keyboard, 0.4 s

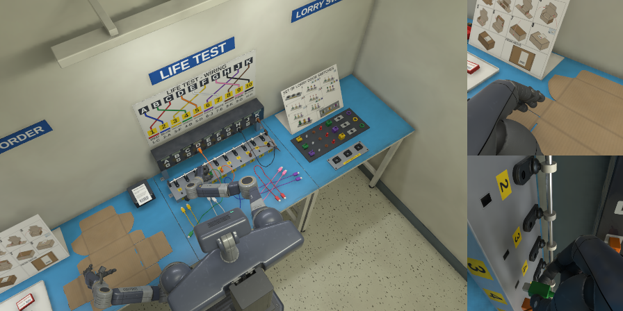R -216 1776 1023, 67 62 41, -52 0 85, 5, tips 16 32 124, 16 59 125, 7 45 63, -10 43 56, -22 42 51. L -696 1675 464, 10 77 63, 99 0 -15, 96, tips 15 12 123, 21 -106 124, 4 -106 125, -13 -107 122, -28 -104 102. Base. Camera 1855, -4 84 54, 100 5 0

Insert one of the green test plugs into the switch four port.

R> d1 f4 q1 x5
